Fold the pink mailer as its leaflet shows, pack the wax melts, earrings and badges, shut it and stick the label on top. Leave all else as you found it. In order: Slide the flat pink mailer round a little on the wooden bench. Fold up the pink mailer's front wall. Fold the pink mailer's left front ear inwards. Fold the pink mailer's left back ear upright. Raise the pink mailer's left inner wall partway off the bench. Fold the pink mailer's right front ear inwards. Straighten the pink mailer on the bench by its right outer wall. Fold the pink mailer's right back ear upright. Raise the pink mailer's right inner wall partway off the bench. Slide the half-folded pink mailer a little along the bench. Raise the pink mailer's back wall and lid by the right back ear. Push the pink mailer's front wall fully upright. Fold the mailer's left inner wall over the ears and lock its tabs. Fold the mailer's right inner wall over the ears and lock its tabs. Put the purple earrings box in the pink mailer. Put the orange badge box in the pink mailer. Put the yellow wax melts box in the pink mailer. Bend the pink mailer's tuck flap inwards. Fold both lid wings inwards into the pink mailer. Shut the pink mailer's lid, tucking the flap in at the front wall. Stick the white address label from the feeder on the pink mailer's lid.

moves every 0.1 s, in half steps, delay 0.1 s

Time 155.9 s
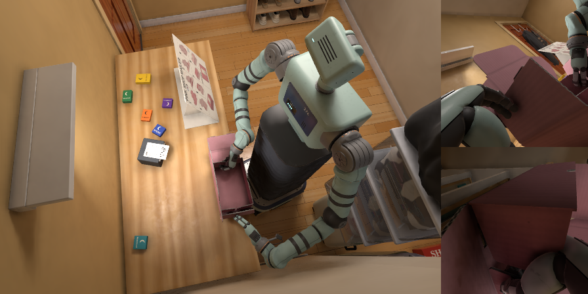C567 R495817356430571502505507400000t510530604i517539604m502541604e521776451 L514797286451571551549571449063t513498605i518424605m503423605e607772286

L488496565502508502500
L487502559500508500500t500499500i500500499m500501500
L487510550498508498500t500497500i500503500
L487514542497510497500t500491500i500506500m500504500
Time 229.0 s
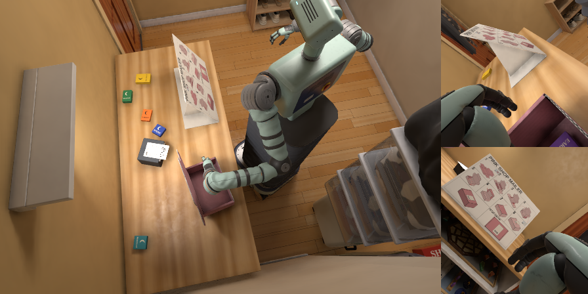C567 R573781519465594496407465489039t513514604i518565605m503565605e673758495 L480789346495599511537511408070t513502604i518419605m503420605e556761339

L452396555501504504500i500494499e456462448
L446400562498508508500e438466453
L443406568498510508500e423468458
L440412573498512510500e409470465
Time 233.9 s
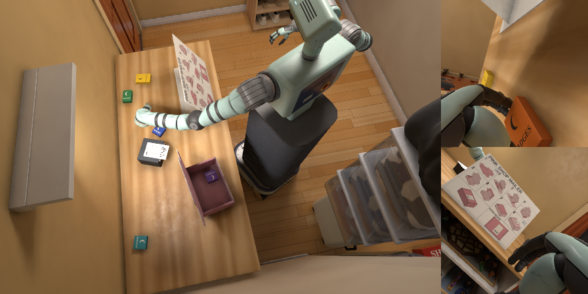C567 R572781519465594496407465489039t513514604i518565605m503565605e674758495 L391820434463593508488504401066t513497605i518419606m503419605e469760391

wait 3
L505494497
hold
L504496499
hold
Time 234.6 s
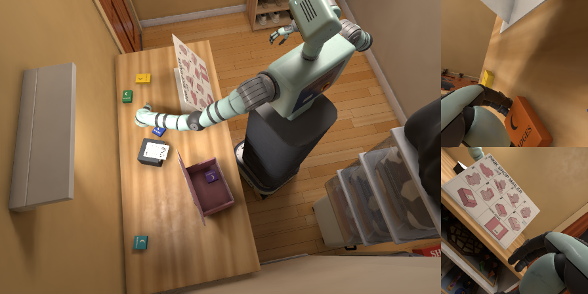C567 R572781519465594496407465489039t513514604i518565605m503565605e674758495 L391820434463593508488504401066t513497605i518419606m503419605e470760391

hold
L518448491
L541400480
L561394462
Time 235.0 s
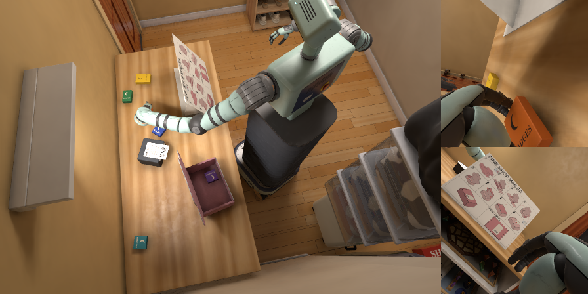C567 R572781519465594496407465489039t513514604i518565605m503565605e674758495 L395809432463593507489503401066t513497605i518419606m503419605e474764382

L570404447
L574412440e543506411
L574418438500496498500e544498413
L574420436500490498500e547490410
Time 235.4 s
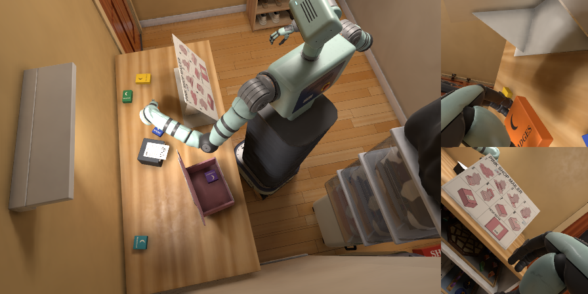C567 R572781519465594496407465489039t513514604i518565605m503565605e674758495 L409792421462592507489503401066t513497605i518419606m503419605e482766367

L575424432500486498500e553482411
L582434429500484498500e562482415
L589446426500482498500e575484422
L593468425500482498500e592490429
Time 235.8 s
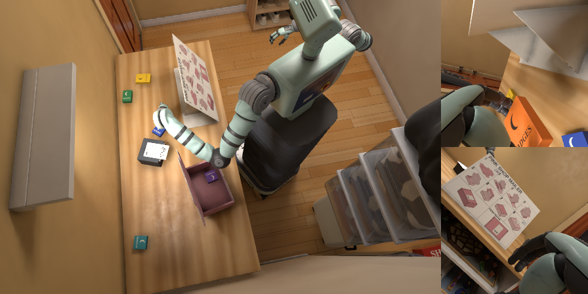C567 R572781519465594496407465489039t513514604i518565605m503565605e673758495 L428776404462593502503504400066t513497605i518419606m503419605e499763343

L595486424500484498500e610494441
L597502424500484500500e627498459
L597512424498482500500e640500476
L594520421498482498500e645496491
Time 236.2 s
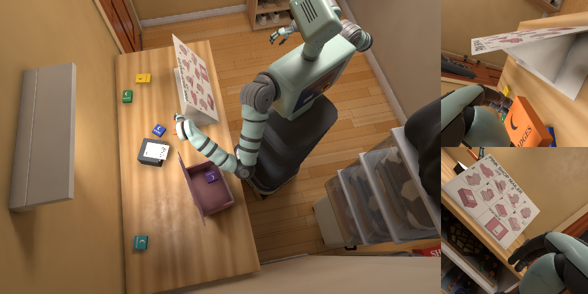C567 R572781519465594496407465489039t513514604i518565605m503565605e674758495 L450776387462592497516504401066t513497605i518419606m503419605e526763334

L587524416500482498500e644488505
L571526404500482498500e632482515
L554528395498482498500e606480520
L534530386498482500500e574480515
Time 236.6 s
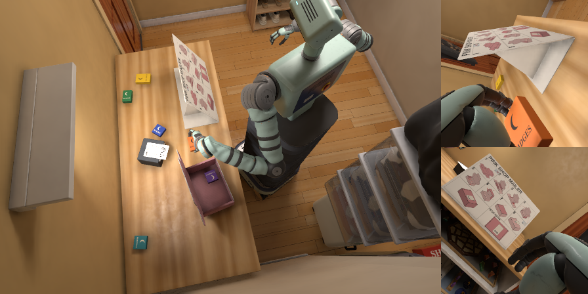C567 R573781519465594496407465489039t513514604i518565605m503565605e673757495 L466782366463593493529504404065t513497605i518419606m503419605e555760337

L516532383498484500500e544484507
L507532379498488498500e517486495
L501530386e500488488
L500518431
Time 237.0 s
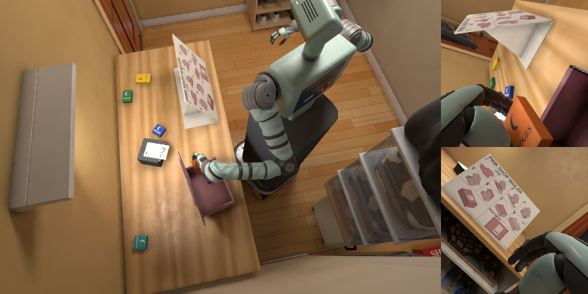C567 R573781519465594496407465489039t513514604i518565605m503565605e673758495 L468789340464593490537504407065t513497605i518419606m503419605e560757337

L499504477498498500500
hold
hold
hold
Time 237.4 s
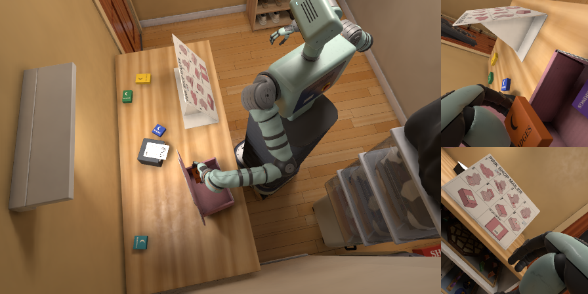C567 R573781519465594496407465489039t513514604i518565605m503565605e673758495 L468790337464593489537503407065t513497605i518419606m503419605e560756336

hold
hold
L495500503
hold
hold
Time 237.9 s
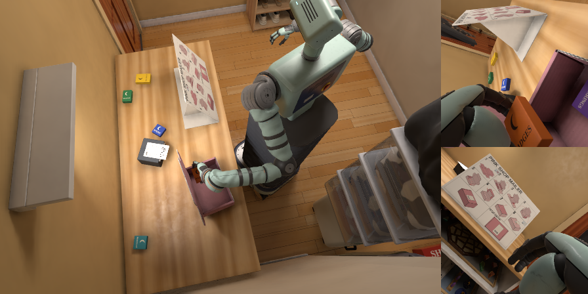C567 R573781519465594496407465489039t513514604i518565605m503565605e673758495 L468790337464593489537503407065t513497605i518419606m503419605e559757336

hold
L500544498
L499592496
L499606496
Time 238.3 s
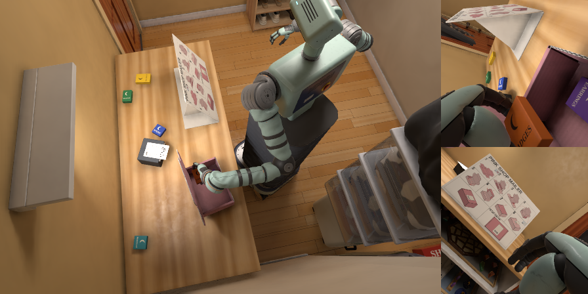C567 R573781519465594496407465489039t513514604i518565605m503565605e673757495 L468797337464593489538504407065t513497605i518419606m503419605e559758338

L500600498e483544543
L500568500e485532532
L500534500
L500518500
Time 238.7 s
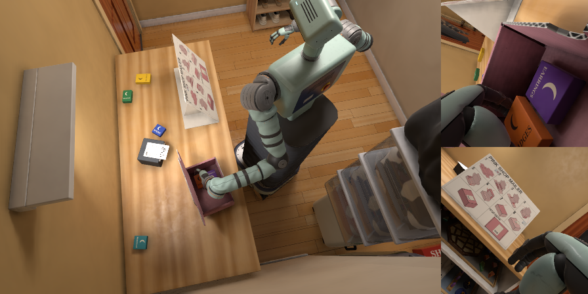C567 R573781519465594496407465489039t513514604i518565605m503565605e674758495 L468817336464593489537504407065t513497605i518419606m503419605e555768347

L500514502t500493500i499504500m500504500
L500508502t500498500i500501500m500501500
Lt500501500i500499500m500499500
Lt500501500i500498500m500498500
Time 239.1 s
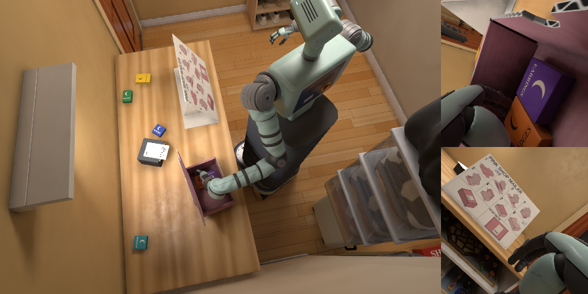C567 R573781519465594496407465489039t513514604i518565605m503565605e674758495 L468819336464593489537503407068t513499605i518419606m503419605e555769348

Lt500501500i500498500m500498500
Lt500502500i500498500m500497500
Lt500503500i500497499m500496500
Lt500505500m500498500
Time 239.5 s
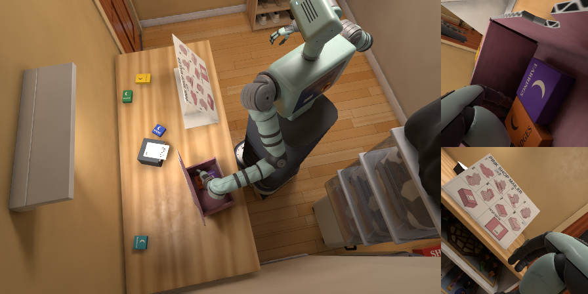C567 R573781519465594496407465489039t513514604i518565605m503565605e674758495 L468819336464593489537503407073t513501605i518416606m503415605e555769348

Lt500505500i500499500
hold
L498488500
L498444500t500501500
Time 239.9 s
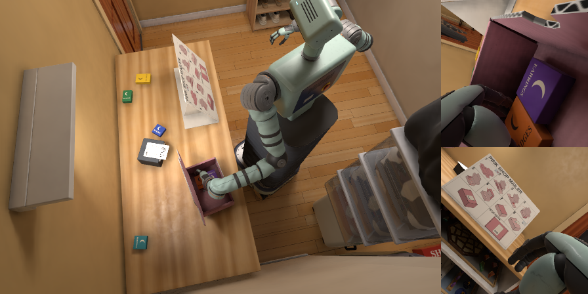C567 R573781519465594496407465489039t513514604i518565605m503565605e674758495 L468818336464593489538503407079t513506605i518414605m503415605e555768347

L499396504
L503382523e523460466
L507392546t500497500i500501500m500502500
L510426580504504499500t500492500i500506500m500508500
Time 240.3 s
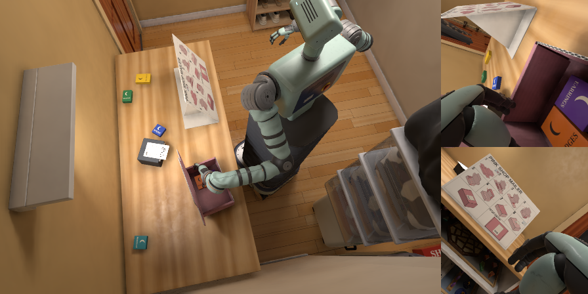C567 R573781519465594496407465489039t513514604i518565605m503565605e674758495 L469798339464593488538503407080t513507604i518415605m503415605e559762341

L514462609509508498500t500489500i500510500m500512500
L516486622516518493500t500491500i500510500m500512500e503512515
L515498624523528488500t500493499i500510500m500512500e484516507
L515500624525530487500t500491500i500510500m500505500
